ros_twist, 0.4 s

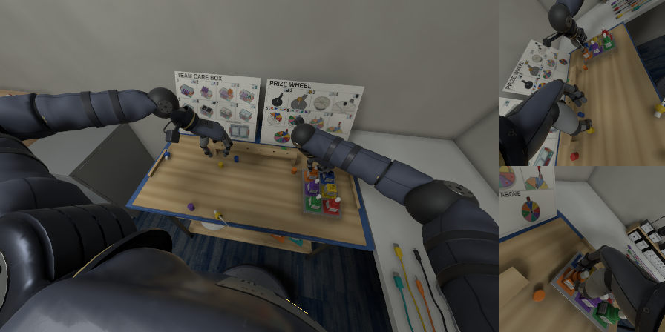R 580 -58 94, 0 1 -100, 45 -89 -1, 17, tips 15 31 124, 23 63 125, 6 64 125, -10 43 56, -22 42 51. L 432 281 194, 0 0 -100, -58 82 0, 34, tips 14 -22 125, 24 -71 125, 6 -71 126, -10 -40 66, -21 -39 59. Base. Head 23 53. Camera 119 29 625, 56 24 -79, 39 -92 0

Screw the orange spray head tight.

right_twist: {linear: {x: -0.001, y: 0.003, z: 0.000}, angular: {x: -0.02, y: 0.00, z: -1.70}}
right_gripper: {position: 0.002}
right_thumb: {thumb_x: -0.001, thumb_y: -0.003, thumb_z: 0.001}
right_index: {index_x: 0.000, index_y: 0.000, index_z: 0.000}
right_middle: {middle_x: 0.000, middle_y: 0.002, middle_z: 0.002}
right_ring: {ring_x: 0.000, ring_y: 0.000, ring_z: 0.000}
right_little: {little_x: 0.000, little_y: 0.000, little_z: 0.000}
left_twist: {linear: {x: 0.000, y: 0.001, z: 0.000}, angular: {x: 0.00, y: 0.00, z: 0.00}}
left_gripper: {position: 0.034}
left_thumb: {thumb_x: 0.000, thumb_y: 0.000, thumb_z: 0.000}
left_index: {index_x: 0.000, index_y: 0.000, index_z: 0.000}
left_middle: {middle_x: 0.000, middle_y: 0.000, middle_z: 0.000}
left_ring: {ring_x: 0.000, ring_y: 0.000, ring_z: 0.000}
left_little: {little_x: 0.000, little_y: 0.000, little_z: 0.000}
cmd_vel: {linear: {x: 0.000, y: 0.000}, angular: {z: 0.000}}
head: {pan: 0.00, tilt: 0.00}
